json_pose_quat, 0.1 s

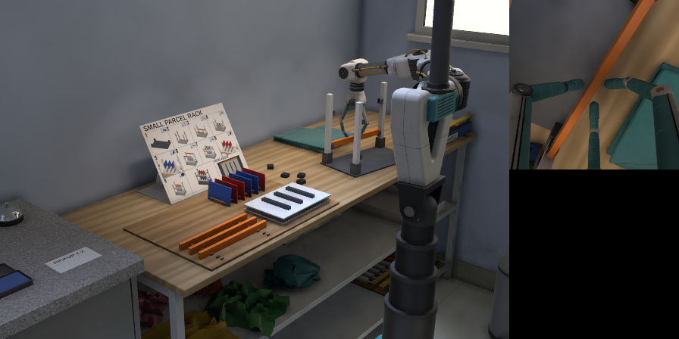R 611 -634 88, 0 -1 -100, 98 -21 1, 34, tips 0 -24 199, 20 12 199, -21 12 199. Base. Camera -752 1661 945, 60 -72 -36, -77 -64 0
{"arm": {"position": [0.611, -0.634, 0.088], "rotation": [0.004, 0.777, 0.629, 0.000], "gripper": 0.034, "thumb": [0.000, -0.024, 0.199], "index": [0.020, 0.012, 0.199], "middle": [-0.021, 0.012, 0.199]}, "base": [0.000, 0.000, 0.000]}

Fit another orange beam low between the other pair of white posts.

{"arm": {"position": [0.611, -0.634, 0.121]}}
